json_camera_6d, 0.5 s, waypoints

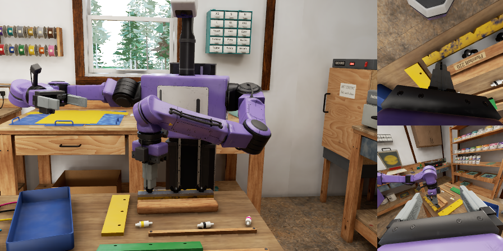R -347 -65 984, 87 18 -45, -47 12 -87, 94. L -111 166 966, -2 98 20, 84 13 -53, 3. Camera 413, 2 -98 -20
{"right": {"position": [-0.347, -0.065, 0.984], "rotation": [0.107, -0.976, -0.188, -0.472, 0.117, -0.874], "gripper": 0.094}, "left": {"position": [-0.111, 0.166, 0.966], "rotation": [0.540, -0.156, 0.827, 0.841, 0.126, -0.526], "gripper": 0.003}}

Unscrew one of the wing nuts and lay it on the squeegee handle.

{"right": {"position": [-0.347, -0.065, 0.983], "rotation": [0.107, -0.976, -0.188, -0.473, 0.117, -0.873], "gripper": 0.094}, "left": {"position": [-0.111, 0.166, 0.966], "rotation": [0.771, -0.111, 0.627, 0.636, 0.168, -0.753], "gripper": 0.043}}
